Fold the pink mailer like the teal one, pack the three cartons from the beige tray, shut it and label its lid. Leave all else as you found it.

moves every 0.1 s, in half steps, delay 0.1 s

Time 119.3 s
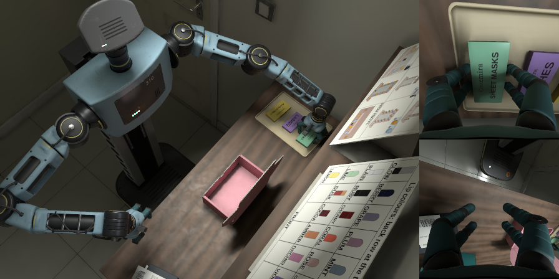C563 R435785318510596524536474590046t519469631i519531631m481531631r481469631e354724314 L599824423500600500426500567056t519535631i519463631m481462631r481534631e534741454

Lt500499500i500501500m500501500r500499500
Lt500496499i500507499m500506499r500494499
Lt500493498i500512498m500512498r500489498
Lt500491499i500515498m500515498r500486498
Lt500492499
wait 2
L496466502
L496432502
L498392502e516432555
L492374501
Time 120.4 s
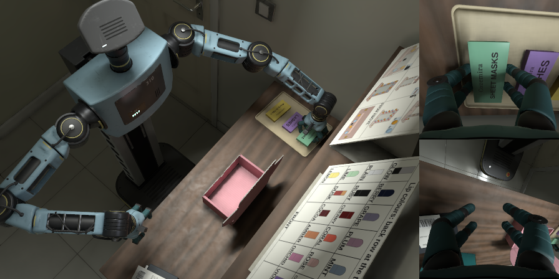C563 R435785318510596524536474590046t519469631i519531631m481531631r481469631e354724314 L599820423500600500426500567052t519533631i519464631m481464631r481533631e535738457

L463378489
L430400475
L393438459
L370472449500498502500
L356494442e494486536
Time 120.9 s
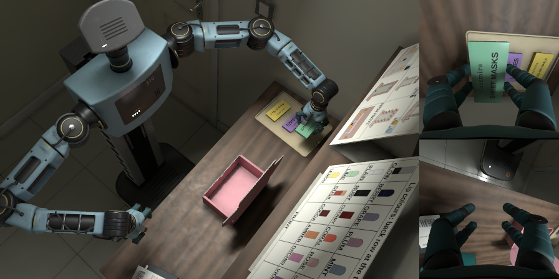C563 R435784318510596524536474590046t519469631i519531631m481531631r481469631e354725314 L587797418501600501426500567052t519533631i519464631m481464631r481533631e536724474

L352502440498498502500e497490518
L353502436498498502500e500492500
L355502430e505496482
L362500419500498502500e509498455
L371500407e509500431
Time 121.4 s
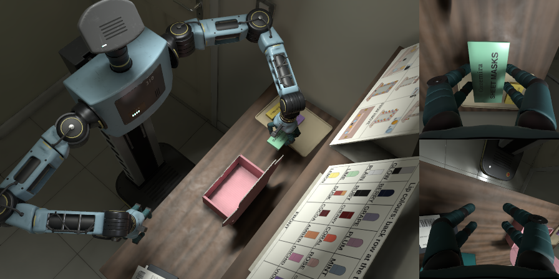C563 R435784318510596524536474590046t519469631i519531631m481531631r481469631e354725314 L560797406501600500425501566052t519533631i519464631m481464631r481533631e536723476

L382498392e510500407
L392496383e504502389
L397494377498500502500e498502380
L401496376e487502375
L403502378
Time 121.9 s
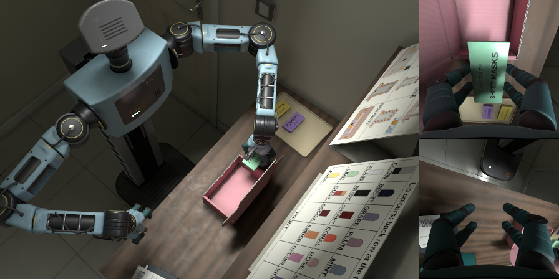C563 R435785318510597524536474590046t519469631i519531631m481531631r481469631e354725314 L536797383500600501424500565052t519533631i519464631m481464631r481533631e537722457

L410512388
L432542418
L461574455
L485598485
L498604500
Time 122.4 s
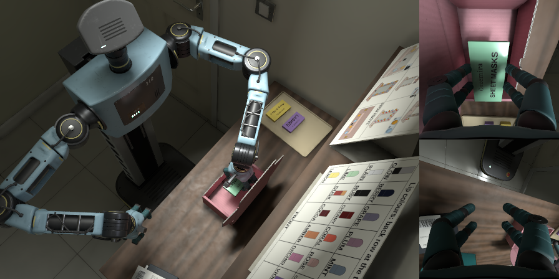C563 R435785318510596524536474590046t519469631i519531631m481531631r481469631e354725314 L519802362500600501424499565052t519533631i519464631m481464631r481533631e532727435

L502594504e487542487
L500578504
L500556504
L500536502
L500518504
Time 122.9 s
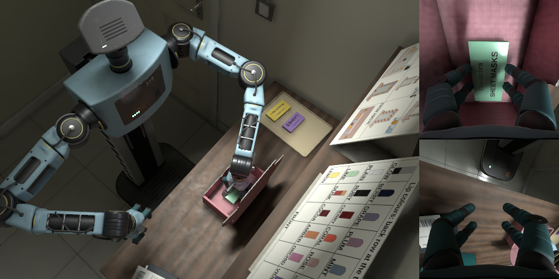C563 R435785318510596524536474590046t519469631i519531631m481531631r481469631e354725315 L519822362500600501424499565052t519533631i519464631m481464631r481533631e529737431

hold
hold
hold
L500500502
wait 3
L500498502
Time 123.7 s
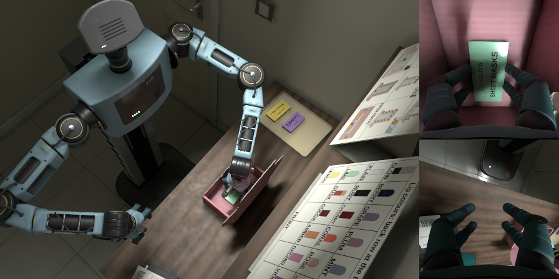C563 R435785318510596524536474590046t519469631i519531631m481531631r481469631e354725314 L519823362500600500424500565052t519533631i519464631m481464631r481533631e528737431

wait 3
Lm500512499
Lt500496499i500506499m500506499r500494499
Lt500501500i500499500m500499500r500501500
Lt500502500i500498500m500498500r500502500
Lt500504500i500496500m500496500r500504500
Lt500508500i500493500m500493500r500508500
Li500495500m500495500
Lt500504500i500498500m500498500r500505500
Lr500502500
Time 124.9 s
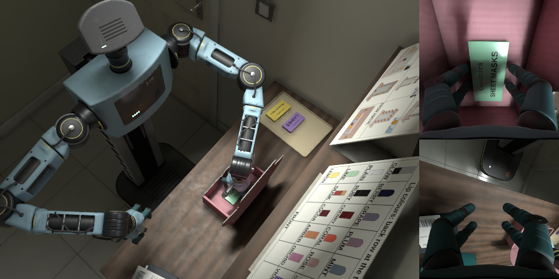C563 R435785318510596524536474590046t519469631i519531631m481531631r481469631e354725314 L519823361500600500424500565067t519541631i519458631m481458631r481540631e528737431

L500494504
L500482504
L500458504
L500432504
L500404504
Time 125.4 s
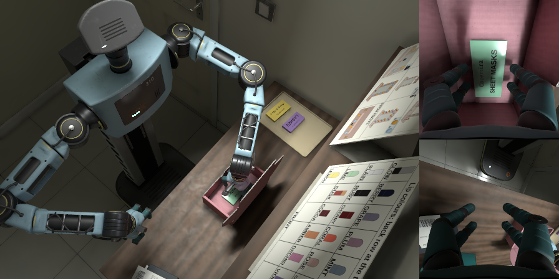C563 R435785318510596524536474590046t519469631i519531631m481531631r481469631e354725314 L519819362500600500424500565068t519542631i519458631m481457631r481542631e529736432

L500382504t500499500i500501500m500501500r500499500e513442513
Re502502498 L514388529
L535416566500502500500
L555454606502504500500m500501500e533472604
L569478628e531480624
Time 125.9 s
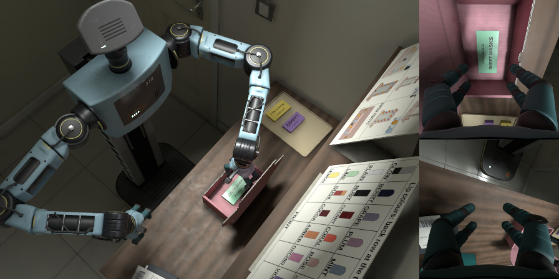C563 R435785318510596525536473589046t519469631i519531631m481531631r481469631e354725314 L522798367500600499425501566067t519541631i519458631m481458631r481541631e533725439

L574494639502504502500e519486633
L574500641502506502500e509494636
L574502641e497498637
L574502641502506500500e485502635
L574504641e477504628
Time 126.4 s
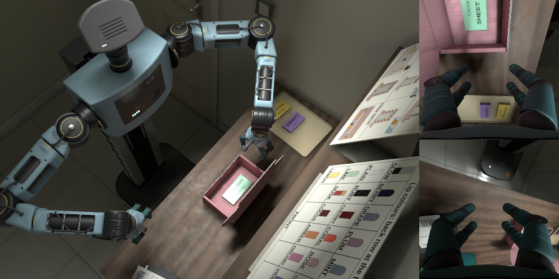C563 R435785318510596524536474589046t519469631i519531631m481531631r481469631e354724315 L538797396500600499427500568067t519541631i519458631m481458631r481541631e537722468

L574502641502506500500e466504623
L574502641e460504611
L576502643502506500500e453506601
L574504643e450506592
L574504641502506500500
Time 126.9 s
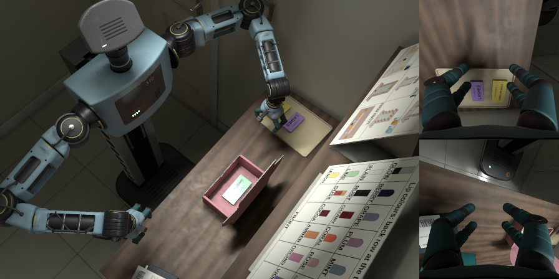C563 R435784318510596524536474590046t519469631i519531631m481531631r481469631e354725314 L553797425500600499430500571067t519541631i519458631m481458631r481541631e529723494

L571516635
L567536626502504500500
L551558599
L530572562502502498500
L512562529
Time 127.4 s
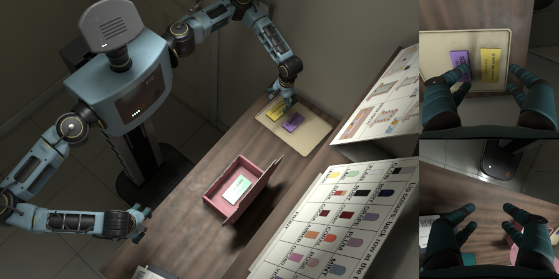C563 R435784318510597524536474590046t519469631i519531631m481531631r481469631e354725314 L567803451499600499432500573067t519541631i519458631m481459631r481541631e520725506

L503538510
hold
hold
hold
hold
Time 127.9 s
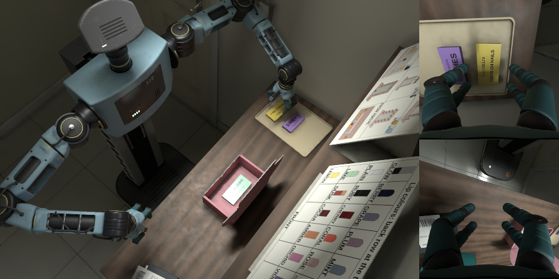C563 R435784318510597524536474590046t519469631i519531631m481531631r481469631e354725314 L568810453500600500432500573067t519541631i519458631m481459631r481541631e521726506

hold
hold
L498498498
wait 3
L500524502
L502546502
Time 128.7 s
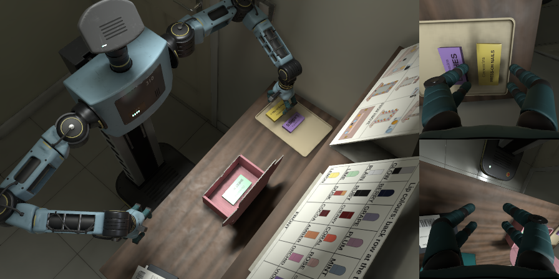C563 R435784318510597524536474590046t519469631i519531631m481531631r481469631e354725314 L568810452500600500432500573067t519541631i519458631m481459631r481541631e521726506

L502564504
L502562504
L500550504
L498534502
hold
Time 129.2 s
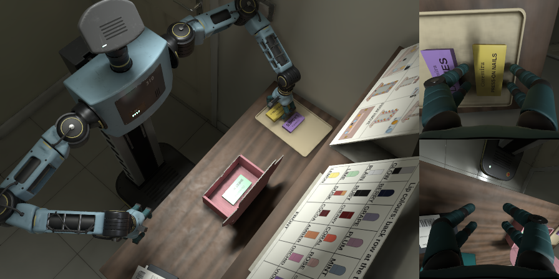C563 R435785318510597524536474590046t519469631i519531631m481531631r481469631e354725314 L569821453500600500432500573067t519541631i519458631m481459631r481541631e524728502

L498506500
hold
hold
hold
Lt500495500i500505500m500505500r500495500
hold
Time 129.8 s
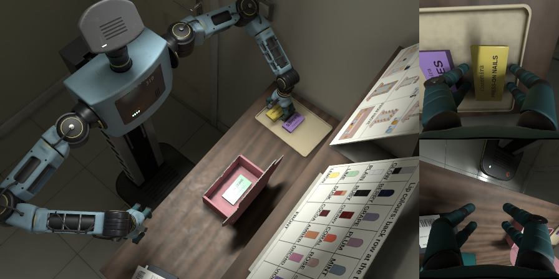C563 R435785318510597524536474590046t519469631i519531631m481531631r481469631e354725314 L569824453500600500432500573066t519541631i519458631m481459631r481541631e525728501

Lt500495500i500505500m500505500r500495500
Lt500495500i500505500m500505500r500495500
Lt500495500i500505500m500505500r500495500
Lt500495500i500505500m500505500r500495500
Lt500500501i500501500m500501500r500495500
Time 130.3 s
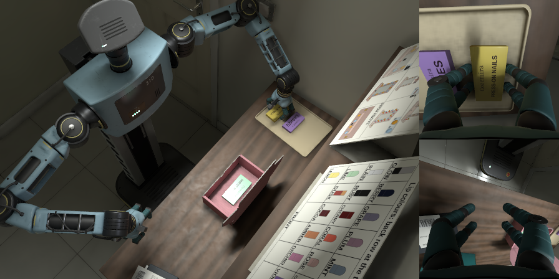C563 R435785318510597524536474590046t519469631i519531631m481531631r481469631e354725314 L569824453500600500432500573051t519533631i519465631m481466631r481534631e525728501

Lt500498500i500503500m500503500r500497500
Lt500495499i500509499m500509499r500492499
Lt500491498i500514498m500514498r500488498
Lt500491498i500515497m500515497r500486497
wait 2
L498464502i500513498m500513498
L498428500
L498388500
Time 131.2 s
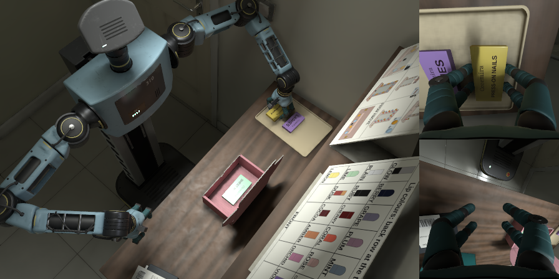C563 R435785318510597524536474590046t519469631i519531631m481531631r481469631e354725314 L569821453500600500432500573048t519532631i519467631m481467631r481532631e524728501

L493370492
L477380463
L457404425500498502500
L438444388500496502500
Re502502500 L427472367500494502500e546488437
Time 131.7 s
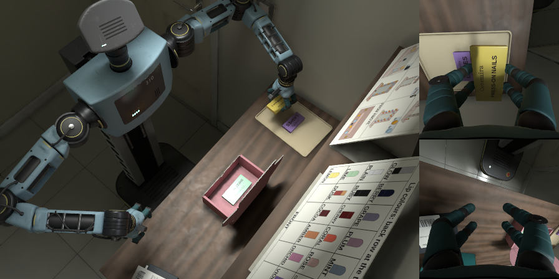C563 R435784318510597524536474590046t519469631i519531631m481531631r481469631e354725314 L565798445500600500432500573048t519531631i519467631m481467631r481532631e520725507

L420492357500494500500e554488418
L418496357500494500500e554484404
L416498357
L416498355498496500500
L418500355498494500500
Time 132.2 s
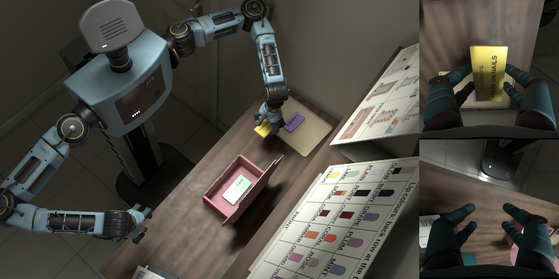C563 R435785318510597524536474590046t519469631i519531631m481531631r481469631e354725314 L548796415500600501429500570048t519531631i519467631m481467631r481532631e531722490

L418500353e529494364
L416500353498494502500
L416498353
L416498355498494500500
L418502359
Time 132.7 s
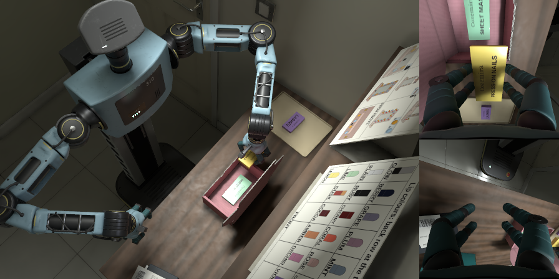C563 R435785318510597524536474590046t519469631i519531631m481531631r481469631e354725314 L530796381500600501426499567048t519531631i519467631m481467631r481532631e537722454

L429524377498494500500e469516372
L443550402
L466578440
L484596473
L496596494
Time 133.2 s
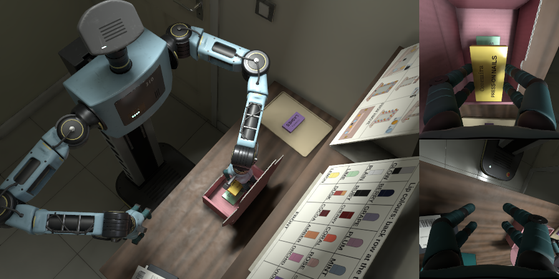C563 R435785318510596524536474590046t519469631i519531631m481531631r481469631e354725314 L519805362500600502424499565048t519531631i519467631m481467631r481532631e532726434

L500584502
L500562504
L500540504
L500520502
hold
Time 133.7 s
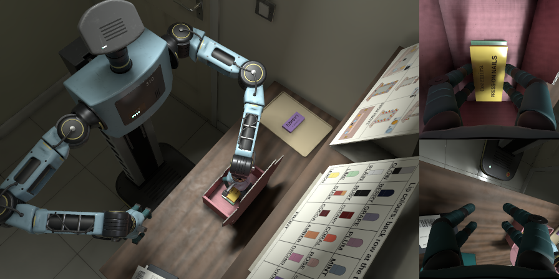C563 R435785318510596524536474590046t519469631i519531631m481531631r481469631e354725315 L519820361500600501424499565048t519531631i519467631m481467631r481532631e529735431

L500502502498500500500
L500500504
hold
Lt500494499i500510498m500510498r500491498
Lt500498500i500503500m500503500r500497500
Lt500501500i500499500m500499500r500501500
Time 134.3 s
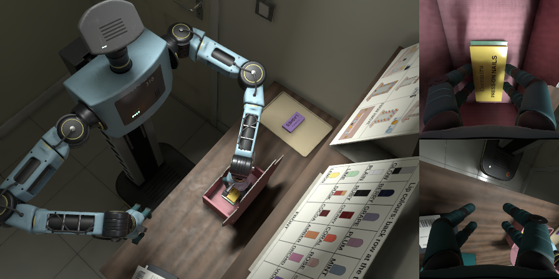C563 R435785318510596524536474590046t519469631i519531631m481531631r481469631e354725315 L519820361500600500424500565050t519532631i519466631m481466631r481533631e529736432

Lt500503500i500497500m500497500r500503500
Lt500505500i500495500m500495500r500505500
Lt500507500i500493500m500493500r500507500
Li500496500m500496500
Lt500503500r500503500
L500496502
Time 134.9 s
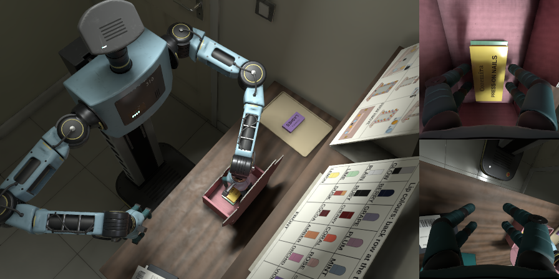C563 R435785318510596524536474590046t519469631i519531631m481531631r481469631e354725315 L519820361500600500424500565064t519540631i519460631m481460631r481540631e529736432

L500484502
L500468502
L498442502e509464507
L500418504t500499500i500501500m500501500r500499500
L509394513t500495500i500507500m500507500r500493500
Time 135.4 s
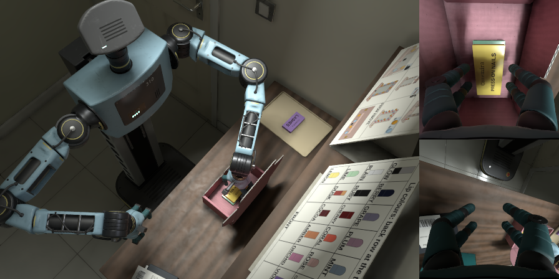C563 R435785318510596524536474590046t519469631i519531631m481531631r481469631e354725315 L519814361500600500424500565064t519540631i519460631m481460631r481540631e530734432

L520386529t500499500i500501500m500501500r500499500
L547414565t500496500i500506500m500506500r500494500
L573454599t500501500i500499500m500499500r500501500e533472600
L593488624e528486620
L599500633m500497500e521492625
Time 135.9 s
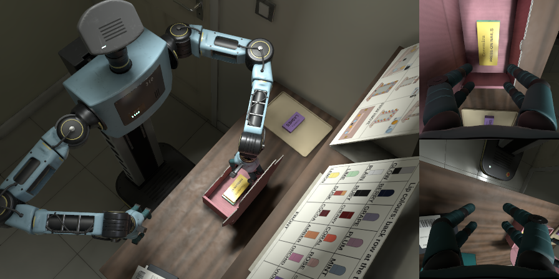C563 R435785318510596525536474589046t519469631i519531631m481531631r481469631e354725314 L529797375500600499424500565058t519537631i519464631m481464631r481536631e536723450

L599504633r500502500e511498624
L599504633m500499500e500500620
L601504631502502500500e492502613
L605502629e485502603
L609502627502504500500e482502587
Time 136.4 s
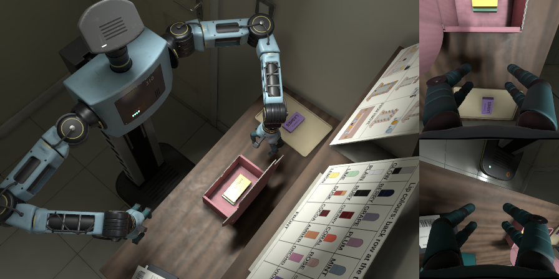C563 R435785318510596524536474590046t519469631i519531631m481531631r481469631e354725315 L551797402499600499425500566059t519538631i519463631m481462631r481538631e536723475

L611502625502506498500e479502576
L613500625502506498500e480504562
L611502621502506498500e483504547
L606518615502506500500e488508529
L593540602e495510512
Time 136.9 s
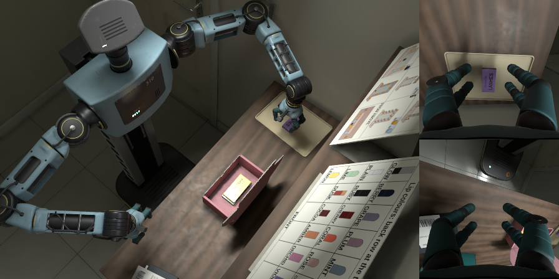C563 R435785318510596524536474590046t519469631i519531631m481531631r481469631e354725314 L572798425499600499427500569059t519538631i519463631m481462631r481538631e532723487

L565564574502504498500
L537572542
L513556517
hold
hold
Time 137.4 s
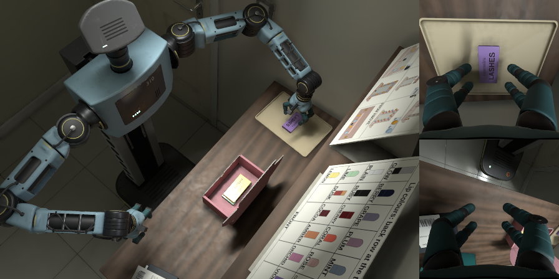C563 R435784318510597524536474590046t519469631i519531631m481531631r481469631e354725314 L583810437500600500429500570059t519538631i519463631m481462631r481538631e532726488

hold
hold
L500522500
L500546502
L500564502
